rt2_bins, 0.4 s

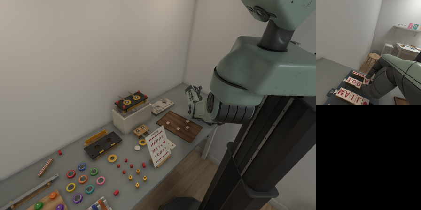R -153 -606 69, -36 -22 -91, -69 72 10, 8, tips 20 37 148, 21 75 150, 8 54 75, -13 52 68. Base. Camera 328 411 931, -5 -79 -62, -100 2 5

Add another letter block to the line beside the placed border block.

0 128 128 125 128 128 127 255 129 128 128 128 128 128 128 128 128 128 128 128 128 128 128
